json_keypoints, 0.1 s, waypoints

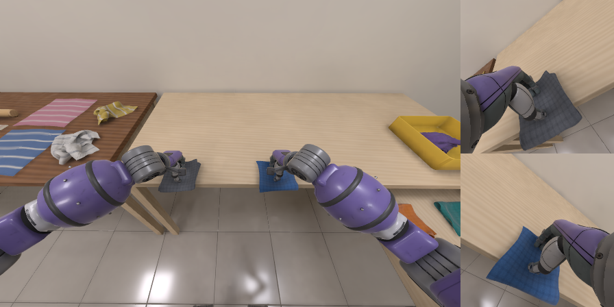R 505 -165 818, 3 0 -100, 100 0 3, 39, tips 15 20 125, 21 74 125, 4 74 125, -12 75 122. L 500 187 817, 2 0 -100, -100 -1 -2, 40, tips 15 -19 125, 21 -74 125, 4 -74 125, -12 -75 121. Base. Head 0 48. Camera 171 0 1291, 67 0 -74, 0 -100 0
{"right": {"points": [501.4, -165.8, 937.7, 474.8, -165.6, 817.0, 534.2, -165.3, 818.5], "thumb": [14.9, 19.7, 124.6], "index": [20.7, 74.1, 125.4], "middle": [3.6, 74.3, 125.0], "ring": [-12.5, 75.1, 121.8]}, "left": {"points": [497.7, 187.1, 937.4, 470.5, 186.4, 816.7, 530.4, 186.8, 818.1], "thumb": [14.8, -19.3, 124.5], "index": [20.7, -74.0, 125.3], "middle": [4.2, -74.3, 125.3], "ring": [-12.5, -74.9, 121.4]}, "base": [0.0, 0.0, 0.000], "head": [0.002, 0.837]}

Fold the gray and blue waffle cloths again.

{"right": {"points": [495.2, -165.7, 933.7, 465.9, -165.6, 812.9, 531.0, -165.3, 814.6], "thumb": [15.5, 13.9, 125.2], "index": [20.7, 74.4, 125.5], "middle": [3.5, 74.3, 125.1], "ring": [-12.5, 74.4, 121.8]}, "left": {"points": [493.0, 187.1, 934.4, 463.6, 186.3, 813.8, 527.2, 186.8, 815.0], "thumb": [15.1, -15.1, 125.0], "index": [21.7, -73.9, 125.3], "middle": [3.4, -74.5, 125.4], "ring": [-12.4, -73.6, 121.3]}, "base": [0.3, -0.9, 0.000], "head": [0.004, 0.834]}
